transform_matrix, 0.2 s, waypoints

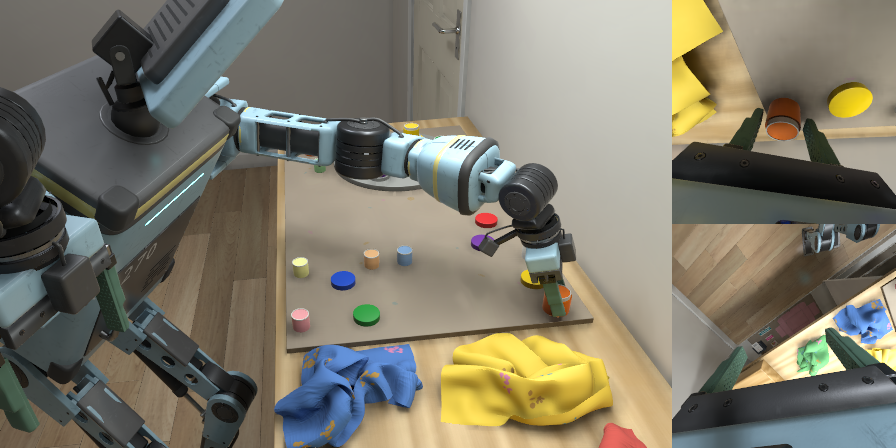R 342 -403 1125, 0 0 -100, 0 100 0, 110. L 777 166 839, 34 0 -94, 0 100 0, 57. Base. Camera 700 -668 1484, -30 79 -53, 95 32 -6
right matrix: -1.000 0.000 0.000 0.342 0.000 1.000 0.000 -0.403 0.000 0.000 -1.000 1.125; gripper: 0.110
left matrix: -0.940 -0.002 0.341 0.777 0.000 1.000 0.005 0.166 -0.341 0.005 -0.940 0.839; gripper: 0.057
base: 0.000 0.000 0.000

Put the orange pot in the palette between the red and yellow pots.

right matrix: -1.000 -0.001 0.000 0.342 -0.001 1.000 0.000 -0.403 0.000 0.000 -1.000 1.125
left matrix: -0.940 -0.002 0.341 0.777 -0.001 1.000 0.005 0.166 -0.341 0.005 -0.940 0.838
